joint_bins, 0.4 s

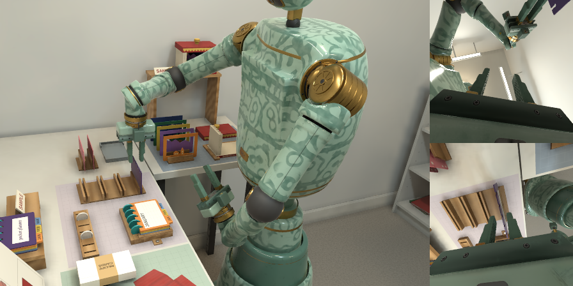R joints 53 35 -61 103 99 -122 4, 442 -172 906, 1 0 -100, -100 -8 -1, 24. L joints 36 6 -123 59 -60 -142 -147, 273 -19 917, 41 -44 80, 83 55 -12, 50. Torso joints 377. Base. Camera 628 980 1546, -33 -83 -44, -94 33 8

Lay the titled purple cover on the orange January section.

119 125 129 122 113 138 117 55 128 128 128 128 128 128 128 117 128 128 128 128
